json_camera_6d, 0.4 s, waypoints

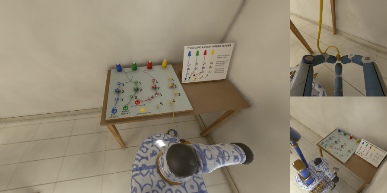R 208 343 983, -58 -22 78, 81 -4 59, 11, tips 0 -14 133, 12 7 132, -10 6 131. Base. Head -6 51. Camera 1427, 0 -62 -78
{"arm": {"position": [0.208, 0.343, 0.983], "rotation": [0.097, -0.974, -0.203, 0.806, -0.042, 0.591], "gripper": 0.011, "thumb": [0.000, -0.014, 0.133], "index": [0.012, 0.007, 0.132], "middle": [-0.010, 0.006, 0.131]}, "base": [0.000, 0.000, 0.000], "head": [-0.113, 0.897]}

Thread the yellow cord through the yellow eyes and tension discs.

{"arm": {"position": [0.224, 0.327, 0.939], "rotation": [0.113, -0.970, -0.215, 0.799, -0.040, 0.600], "gripper": 0.008, "thumb": [0.000, -0.014, 0.133], "index": [0.010, 0.005, 0.131], "middle": [-0.010, 0.006, 0.131]}, "base": [0.000, 0.000, -0.001], "head": [-0.111, 0.897]}
